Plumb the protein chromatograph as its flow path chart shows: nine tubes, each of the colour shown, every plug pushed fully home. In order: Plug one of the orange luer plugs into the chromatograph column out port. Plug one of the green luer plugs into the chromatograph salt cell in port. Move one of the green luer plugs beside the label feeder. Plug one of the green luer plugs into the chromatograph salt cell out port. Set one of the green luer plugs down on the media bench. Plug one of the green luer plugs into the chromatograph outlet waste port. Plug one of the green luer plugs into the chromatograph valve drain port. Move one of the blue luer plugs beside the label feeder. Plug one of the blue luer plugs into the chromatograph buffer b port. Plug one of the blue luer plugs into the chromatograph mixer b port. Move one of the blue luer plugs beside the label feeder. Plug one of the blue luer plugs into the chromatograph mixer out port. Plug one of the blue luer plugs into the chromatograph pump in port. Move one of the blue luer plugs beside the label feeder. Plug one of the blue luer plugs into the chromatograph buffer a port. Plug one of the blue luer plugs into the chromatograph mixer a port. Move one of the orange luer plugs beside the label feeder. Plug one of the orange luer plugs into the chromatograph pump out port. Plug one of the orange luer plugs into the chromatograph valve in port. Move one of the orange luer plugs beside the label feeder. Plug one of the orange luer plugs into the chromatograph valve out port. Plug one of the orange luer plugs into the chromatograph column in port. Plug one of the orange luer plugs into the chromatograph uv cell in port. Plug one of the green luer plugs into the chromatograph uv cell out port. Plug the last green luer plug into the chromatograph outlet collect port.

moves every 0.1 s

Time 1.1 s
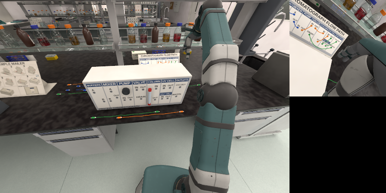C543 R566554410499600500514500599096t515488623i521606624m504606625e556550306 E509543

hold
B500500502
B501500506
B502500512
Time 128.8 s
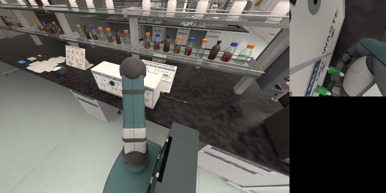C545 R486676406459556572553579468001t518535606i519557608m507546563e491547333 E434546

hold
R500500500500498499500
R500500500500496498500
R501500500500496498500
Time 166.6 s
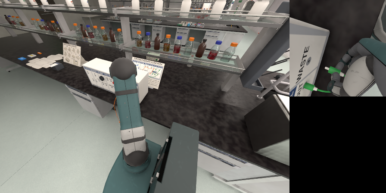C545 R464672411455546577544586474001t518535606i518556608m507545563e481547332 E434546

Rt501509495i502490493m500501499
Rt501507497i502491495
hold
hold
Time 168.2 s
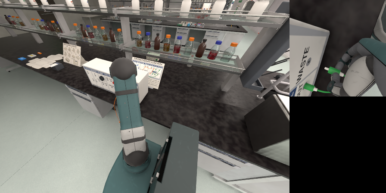C545 R464672411455546577544586474001t518534606i519556608m506546562e482547332 E434546

hold
hold
hold
hold
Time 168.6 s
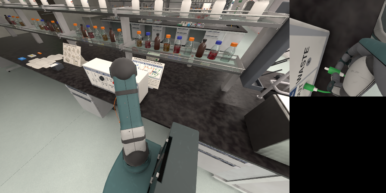C545 R464672411455546577544586474001t518534606i519556608m506546562e482547332 E434546

hold
hold
hold
hold
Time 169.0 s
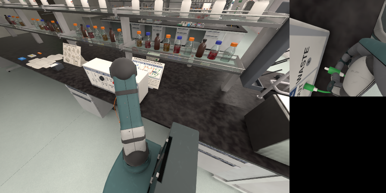C545 R464672411455546577544586474001t518534606i519556608m506546562e482547332 E434546

hold
hold
hold
hold
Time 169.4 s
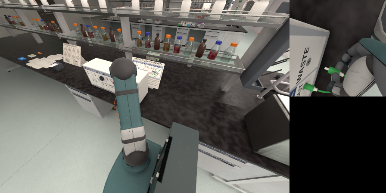C545 R464672411455546577544586474001t518534606i519556608m506546562e482547332 E434546

hold
hold
hold
hold
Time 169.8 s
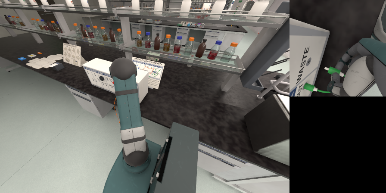C545 R464672411455546577544586474001t518534606i519556608m506546562e482547332 E434546

R503500506499500499500
R506500512
R507500514499500499500
R506500512499500499500
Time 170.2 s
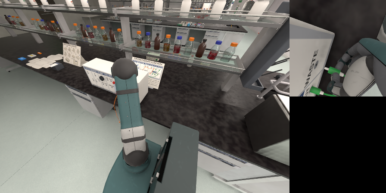C545 R466672414456547576545585473001t518534606i519556608m506546562e482548334 E434546

R505499510
R504500507500500499500
R503500504
hold
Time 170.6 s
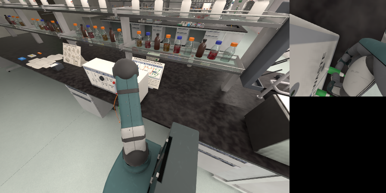C545 R468672418456548576546585473001t518534606i519556608m506546562e483549335 E434546

hold
R500500500
hold
hold
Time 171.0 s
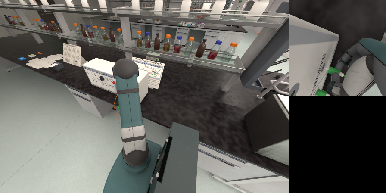C545 R468672418456548576546585473001t518534606i519556608m506546562e483549336 E434546

hold
hold
hold
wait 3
R500499501
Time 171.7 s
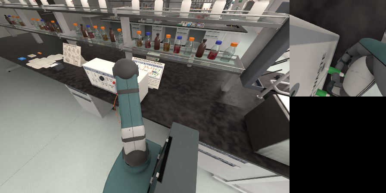C545 R468672418456548576546585473001t518534606i519556608m506546562e483549336 E434546

R501499502
hold
R501500502
R501500503
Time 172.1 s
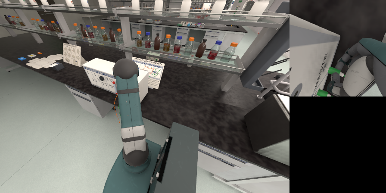C545 R468672418456548576546585473001t518534606i519556608m506546562e483550336 E434546

hold
R501499502t501509495m500499501
Rt502511494i502489493
Rt502513493i502488492
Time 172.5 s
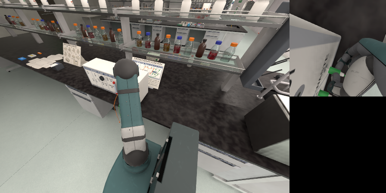C545 R469672419456548576546584473001t518535606i520557608m507545562e483550336 E434546

Rt503515492i502486490
Rt503516491i501484489
Rt503518490i503483489
Ri504483489
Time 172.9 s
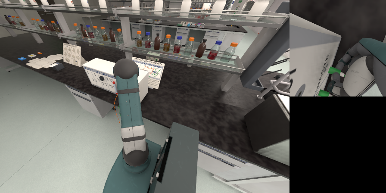C545 R469672419456548576546585473001t518535606i519556608m507545563e483550336 E434546

R501500502501500500500
R501499503
R501499504501501500500
R502499505
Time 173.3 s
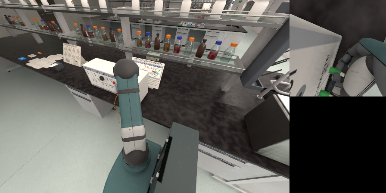C545 R469671420456547576546585474000t517535606i518557608m507545563e483550336 E434546

R502499506502501500500
R502499507
R502499508
R502499509
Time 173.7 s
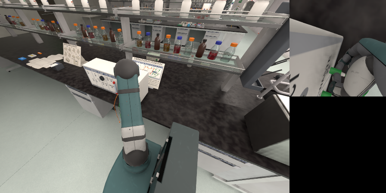C545 R470671421457546577546585474000t516535606i518557608m507545563e484550337 E434546

hold
R501499505
hold
hold
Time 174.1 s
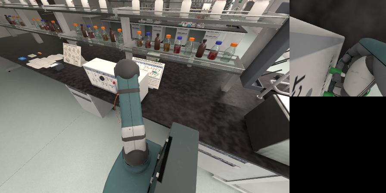C545 R470671422457546577546585474000t516535606i518557608m507545563e484551338 E434546

R500499503
R500499502t503513493i503486492
R500499501500499500500t501505498i501495498
Rt500499500i500501500
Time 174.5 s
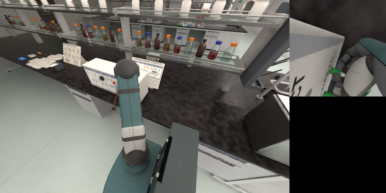C545 R470671421457546577546585474001t516535606i518557608m507545563e484550337 E434546

Rt500496502i500503500
Rt500495501i499505499
R498500501t501493500i499509499m500499505
Rt501496499m500499506
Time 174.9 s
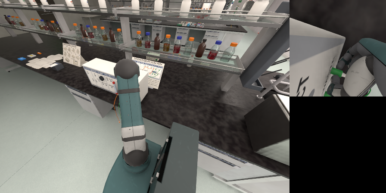C545 R469671421456546577546585475008t516530607i518562608m507544564e484550337 E434546

Ri500504500m500500506
Rm500500506
Ri500499500m500500506
R500500499
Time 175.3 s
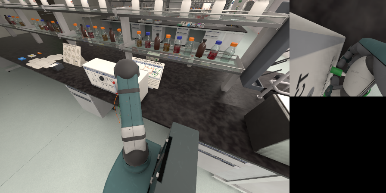C545 R469671421456546577546585475012t517528606i518566608m507544572e484550337 E434546

R501499496
R502497492
R504493484
R503490476500499499500
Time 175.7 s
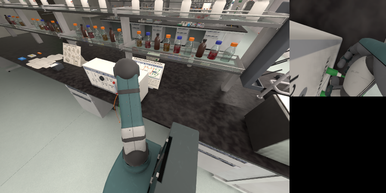C545 R470670419456546577546585475012t517528606i517566608m507544574e484548334 E434546

R497486472502491496500
R490482473504483492500
R485481477505478490500
R482481480506476489500
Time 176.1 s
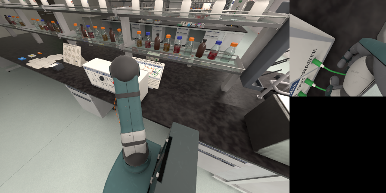C545 R467663406446547569558581490012t517528606i517566608m507544574e485542324 E434546

R480482482507475488500
R480482483507475488500t500498500i500502500
R480484483507475488500
R481487484507475488500t500498500
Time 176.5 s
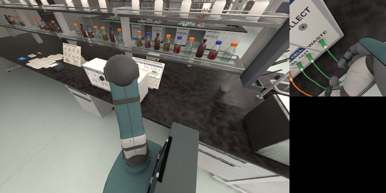C545 R459656398432552551569569522014t517526606i517567608m507544574e485537314 E434546

R482491485507476487500
R483494487507476487500
R484499488508476487500
R485503489509476486500
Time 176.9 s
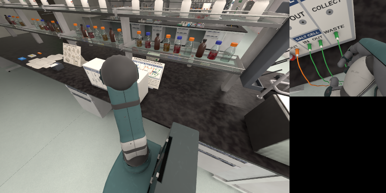C545 R452653392428561532568551553015t517526606i517568608m507544574e484535309 E434546

R486507491509477486500
R488510492508477486500
R489514493509478486500
R490517493510478485500
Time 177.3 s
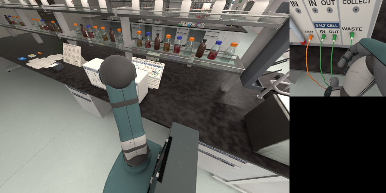C545 R447658388434573518553529580015t517526606i517568608m507544574e482537312 E434546

R490519494510478485500
R491520494510478485500
R491522494510479485500
R492523494510479485500
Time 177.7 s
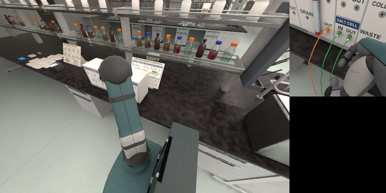C545 R444667385448585510528506596015t517526606i517568608m507544574e478541320 E434546

R492524495511479484500
R493525495511479484500
R494527494511480484500
R496530494512480484500
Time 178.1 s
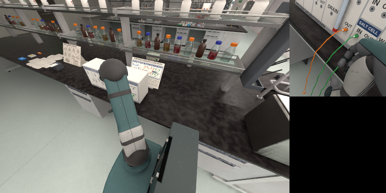C545 R442678383466593511497487599015t517526606i517568608m507544574e472548330 E434546

R497534495512481483500
R499537495512481483500
R501541495513482483500
R504545495513482482500
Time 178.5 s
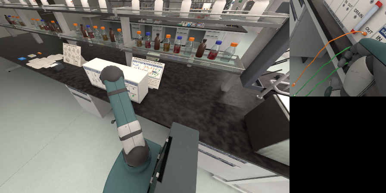C545 R443694381486596522464474590015t517526606i517568608m507544574e464563344 E434546

R505549496513483482500
R506551496513483482500
R507551496514484481500
R507551495514484481500
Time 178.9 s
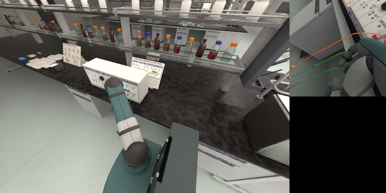C545 R446715380504592540436472572015t517526606i517568608m507544574e458587356 E434546

R507551495514484481500
R507552496514485481500
R508552496514485481500
R508552495514486480500
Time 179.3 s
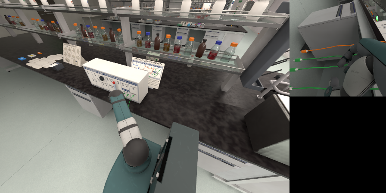C545 R450737379517578561415480550015t517526606i517568608m507544574e455615361 E434546

R508553496514487480500
R509553497513488481500
R510549501510492485500
R510543505507497491500
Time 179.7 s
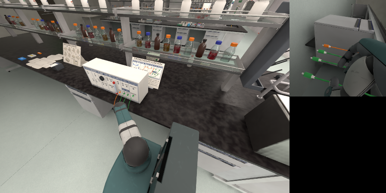C545 R454759379524559577405497532015t517526606i517568608m507544574e458642358 E434546

R508533507503500495500
R506523507501501498500
R503511504
R501503501
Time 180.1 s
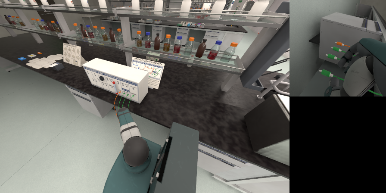C545 R457769382527555579405500533015t517526606i517568608m507544574e462652355 E434546

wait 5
R499500500
hold
R500500500
hold
hold
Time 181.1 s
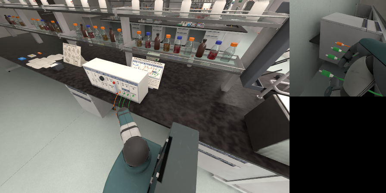C545 R457769382527555579405500533015t517526606i517568608m507544574e461651355 E434546

R500505500e500505500
R500513500e500513500
R500520500e500520500
R500522500e500522500
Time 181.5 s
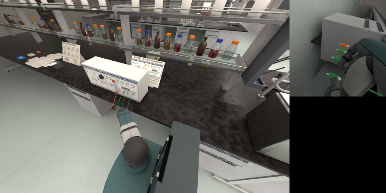C545 R457770382527555579405500533015t517526606i517568608m507544574e461651355 E434546

R500520500e500520501
R500514500e500514501
R500506500
hold
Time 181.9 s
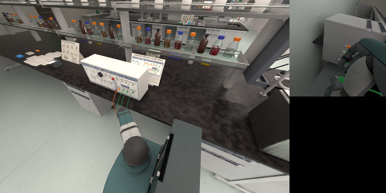C545 R457769382527555579405500533015t517526606i517568608m507544574e461651355 E434546

hold
hold
R498496507501500501500
R496492515501501501500
R495491521502501501500
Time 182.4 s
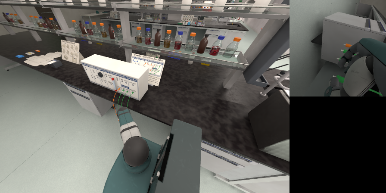C545 R456767385527554579406499533015t517526606i517568608m507544574e461650356 E434546

R496491522502501501500
R499493520502502501500
R503496517501502501500t500502500
R504498514500502500500t500503499i500497499m500500499
